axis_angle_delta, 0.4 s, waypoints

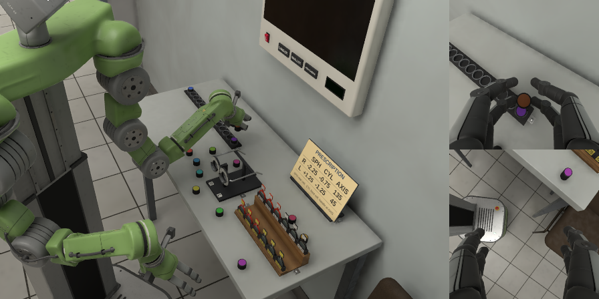R 384 -41 105, 4 31 -95, 99 12 9, 126, tips 18 -74 147, 18 74 147, -18 74 147, -18 -74 147. L 199 682 98, -4 67 -75, 100 6 0, 20, tips 18 18 147, 18 -18 146, -18 -19 147, -18 19 147. Base. Camera 812 -545 1100, -37 67 -64, 86 50 3

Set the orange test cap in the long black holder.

right position: 0.0 0.0 0.0; rotation: 0.34 -0.94 -0.02 0.1
left position: -9.3 4.5 -0.7; rotation: 0.05 0.02 1.00 11.2; gripper: 2.0; thumb: 0.0 0.0 0.0; index: 0.0 0.0 0.0; middle: 0.0 1.0 -0.3; ring: 0.0 -1.0 -0.3
base: 0.0 0.0 0.0
